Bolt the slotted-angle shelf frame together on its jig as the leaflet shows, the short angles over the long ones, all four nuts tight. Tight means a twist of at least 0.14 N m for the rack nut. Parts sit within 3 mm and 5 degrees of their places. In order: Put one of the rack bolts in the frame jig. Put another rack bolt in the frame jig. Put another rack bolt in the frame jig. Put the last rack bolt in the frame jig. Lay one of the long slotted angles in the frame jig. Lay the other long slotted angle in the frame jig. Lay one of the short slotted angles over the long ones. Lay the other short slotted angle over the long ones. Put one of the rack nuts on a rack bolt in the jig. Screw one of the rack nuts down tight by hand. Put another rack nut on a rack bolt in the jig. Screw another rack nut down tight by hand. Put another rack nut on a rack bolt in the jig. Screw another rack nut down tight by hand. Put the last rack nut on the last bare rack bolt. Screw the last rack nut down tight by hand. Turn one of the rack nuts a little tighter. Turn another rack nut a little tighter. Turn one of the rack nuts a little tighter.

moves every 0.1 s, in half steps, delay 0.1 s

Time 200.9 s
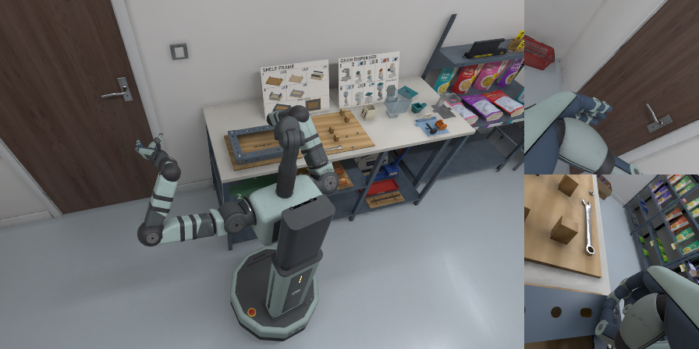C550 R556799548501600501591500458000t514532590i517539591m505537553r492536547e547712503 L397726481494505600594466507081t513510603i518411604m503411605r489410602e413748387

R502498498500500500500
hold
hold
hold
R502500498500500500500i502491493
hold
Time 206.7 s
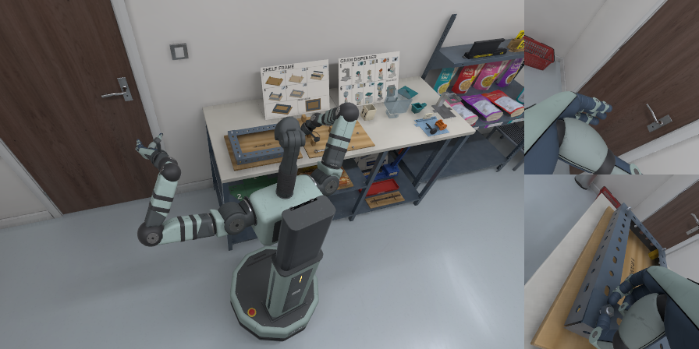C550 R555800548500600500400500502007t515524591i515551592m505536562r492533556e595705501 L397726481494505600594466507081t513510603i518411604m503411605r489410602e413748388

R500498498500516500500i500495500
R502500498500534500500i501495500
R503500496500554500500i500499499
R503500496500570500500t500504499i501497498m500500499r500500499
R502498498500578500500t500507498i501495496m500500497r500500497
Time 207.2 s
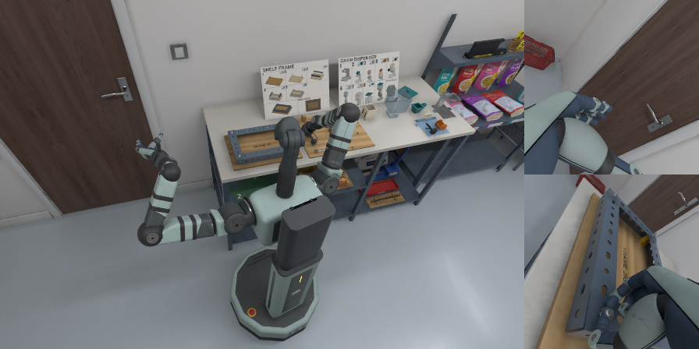C550 R555800548500600500405500532007t514522590i516546592m505536562r492533556e595701496 L397726481494505600594466507081t513510603i518411604m503411605r489410602e413748388

R502498498500580500500t501509497i502492495
R502498498502578500500m500500497
R502498500502578498500t501507498i501492496m500500497r500500498
R502498500500578498500t501507498i499493497r500500498
R502498500500580500500t501507498i499493497m500500497r500500498
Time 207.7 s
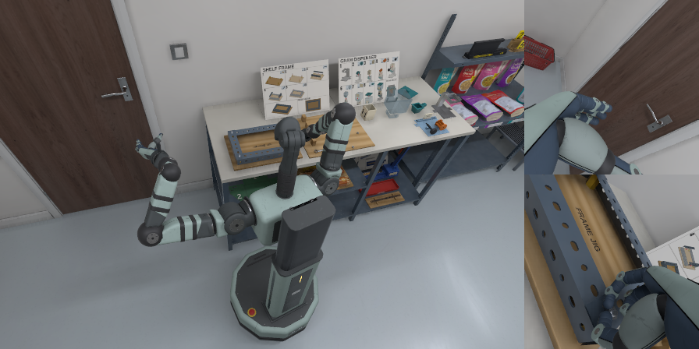C550 R555800548500600500451500587000t515528589i517541590m505536558r492534552e579695487 L397726481494505600594466507081t513510603i518411604m503411605r489410602e413748388

R504500499500580500500t500507498i501493497r500500498
R504500499500580500500t500507497i501493496m500500497r500500498
R504500499500580502500t500507498i501494497r500500498
R506500499502580502500t500506498m500501498r500501498e435516490
R506500499502580500500t499504499i500497498e468514509
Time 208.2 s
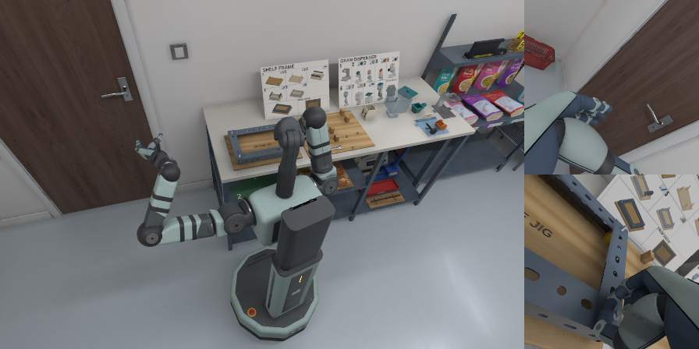C550 R555800548500600500514500599000t516531589i517538590m505536554r492534550e555696481 L397726481494505600594466507081t513510603i518411604m503411605r489410602e413748388

R507500497500580500500i500499499e482514523
R507500497500580500500t500505498i500499498r500501499e479518529
R506500499500578500500t501506497i500497497
R507502497500550500500t501507497
Rt501508497i501495497r500501499
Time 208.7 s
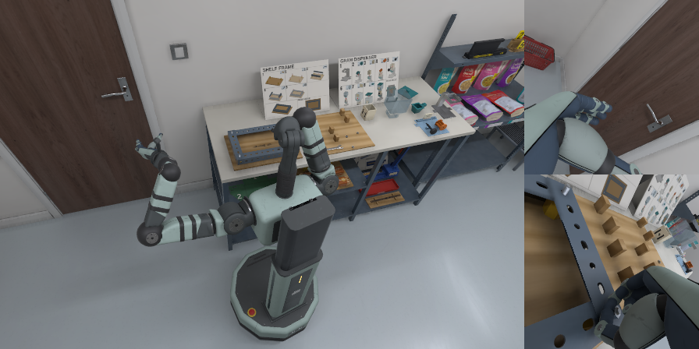C550 R555799548500600500577500564000t514531589i517540590m505537553r492535548e548700485 L397726481494505600594466507081t513510603i518411604m503411605r489410602e413748388

Rt501509496i501494496
R505498497500500500500
hold
Rt501507496i501495496
hold
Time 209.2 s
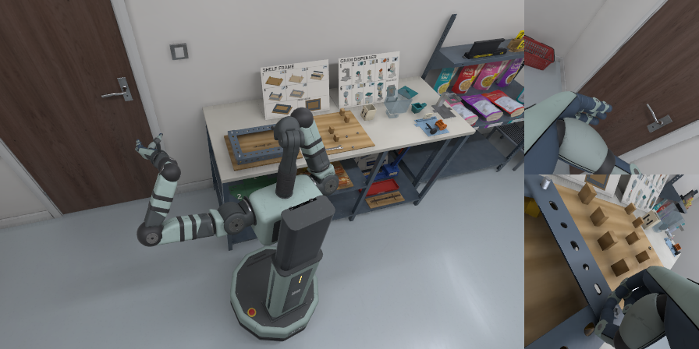C550 R555799548501600501582499557000t514532590i517540590m505537553r492536547e547701486 L397726481494505600594466507081t513510603i518411604m503411605r489410602e413748388

hold
Rt501506497i501496497m500501499
R502498498500500500500t500500499i500501499m500501498r499501499
Rt500499500i500502500m500500501r500500501
R504500499m500499503r500499502
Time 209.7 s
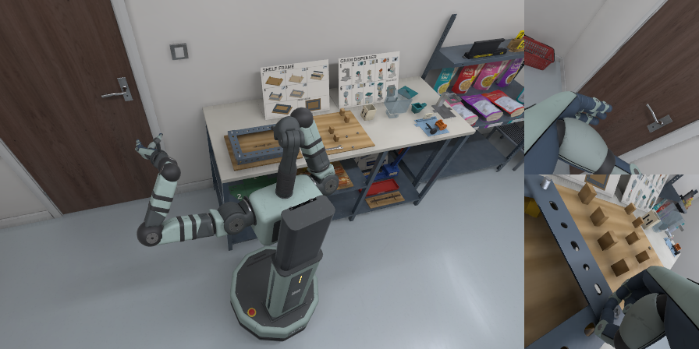C550 R555799548501600501582499557000t514532589i516541590m505538552r491537546e546701486 L397726481494505600594466507081t513510603i518411604m503411605r489410602e413748388

Rm500499504r500499503
R502500498500500500500r500499503
Rm500500502
Rt500501500i500499500
hold
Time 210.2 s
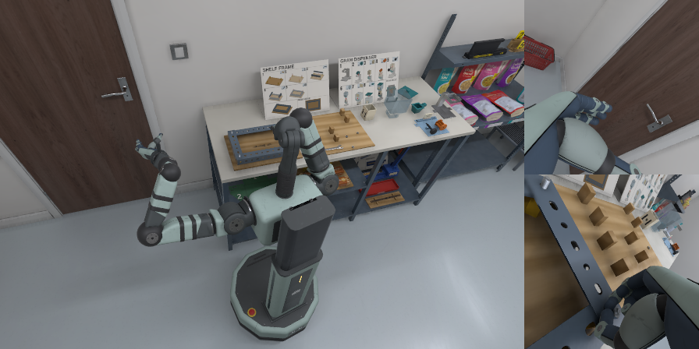C550 R555799548502600501583498556000t514531590i517542590m505537556r492535550e546701486 L397726481494505600594466507081t513510603i518411604m503411605r489410602e413748388

hold
R504500499500498502500t501500500i500502500m500500501r500500501
R506500499497498504500t500495500i499508501m500499503r500499503
R506500499497498504500t500491501i498514501m500500504r500499504
Rt500491502i498514502m500500505r500499504
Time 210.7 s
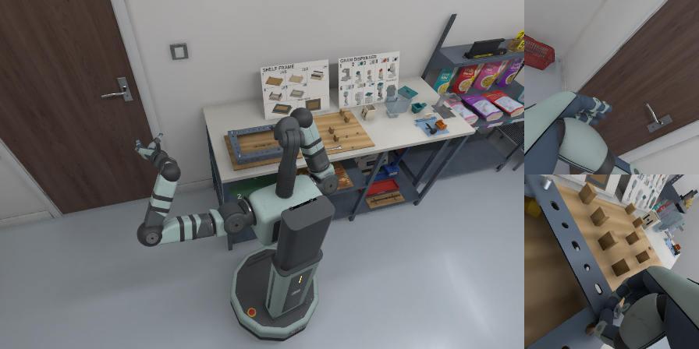C550 R555800548500600501582499557000t514530590i517543590m505537558r492535551e547701486 L397726481494505600594466507081t513510603i518411604m503411605r489410602e413748388

R507500495t500494501i498512501
R507500493
R507500495i500502500
Ri500499500
hold
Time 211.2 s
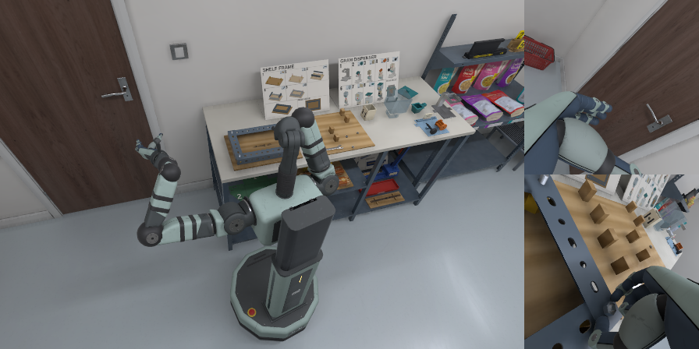C550 R556800547500600500582500558014t514522591i514559592m505537562r492534555e548700486 L397726481494505600594466507081t513510603i518411604m503411605r489410602e413748388

hold
R504500501500482500500
R508498501500462500500
R508498499500454502500
R506498499500456502500
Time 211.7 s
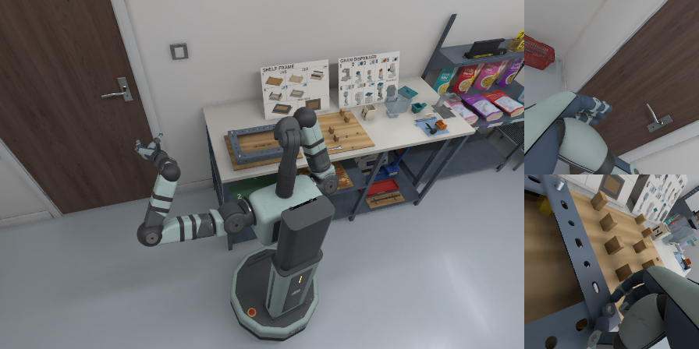C550 R557800547500600500570500571013t514521591i514557592m505537562r492534555e550699485 L397726481494505600594466507081t513510603i518411604m503411605r489410602e413748388

R502500500500472500500
hold
hold
R502498498
Rt500502500i500498500
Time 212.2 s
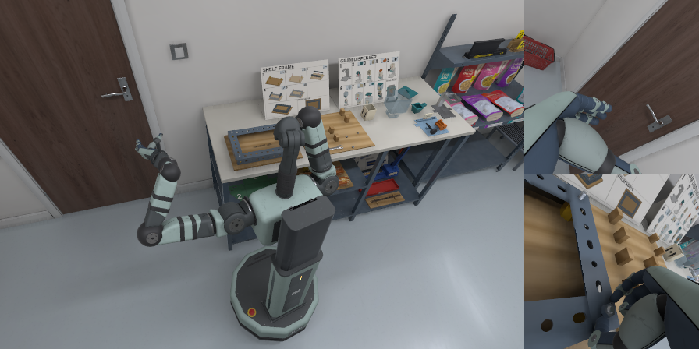C550 R557800548500600500557500582013t514521591i514557592m505537562r492534555e553697484 L397726481494505600594466507081t513510603i518411604m503411605r489410602e413748388

Rt500505500i500495500
Ri501495500
Ri501495500
Ri501495500
Rt500502500i500495500
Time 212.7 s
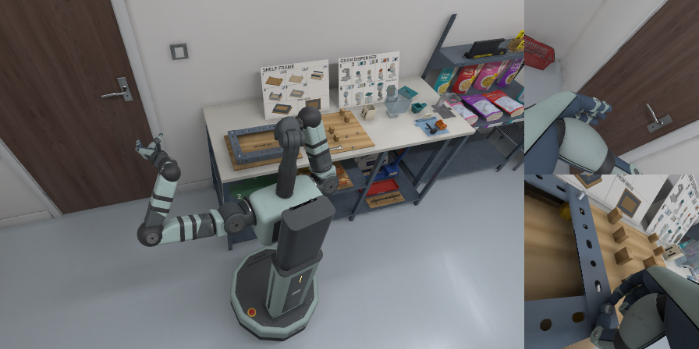C550 R557799547500600500558500582006t514526591i515551592m505537562r492534555e554697484 L397726481494505600594466507081t513510603i518411604m503411605r489410602e413748388

Rt500497500i500495500
Rt500499499i500499499
Rt501502498i501497498m500500499r500500499
Rt501505498i501496497m500500497r500500497
hold
Rt501504499i501495498m500500497
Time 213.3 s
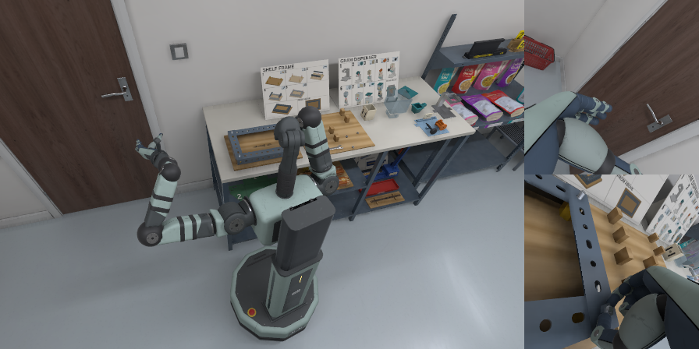C550 R557800547500600500558500582004t515526590i516549591m506537561r492534554e554697484 L397726481494505600594466507081t513510603i518411604m503411605r489410602e413748388

Rm500500497r500500498
Rr500500498
Rt500504498m500500497r500500498
Rr500500498
hold
Rt500505498i500494497m500500498r500501498
hold
